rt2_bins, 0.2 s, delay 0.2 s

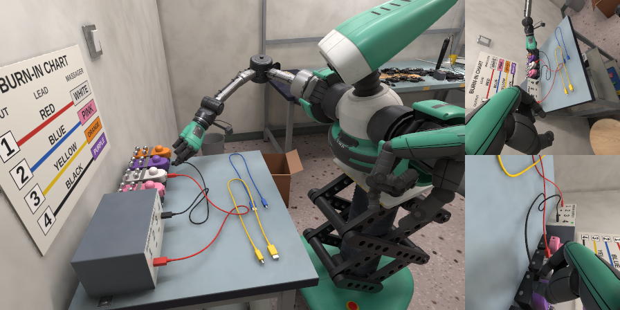R 654 -156 56, 72 -9 -69, 13 99 1, 0, tips 16 35 125, 16 56 127, 6 44 67, -10 42 59, -22 41 54. L 380 401 244, 40 13 -91, -34 94 -1, 14, tips 15 -27 124, 15 -68 126, 6 -44 74, -10 -41 66, -22 -39 60. Base. Camera 638 606 489, -19 -85 -49, -97 24 -4

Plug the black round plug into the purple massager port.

0 128 128 128 128 128 128 255 128 129 127 128 127 127 128 128 127 128 129 127 128 129 127 128 128 128 128 128 128 218 128 128 128 128 128 128 128 128 128 128 128 128 128 128 128 128 128 128
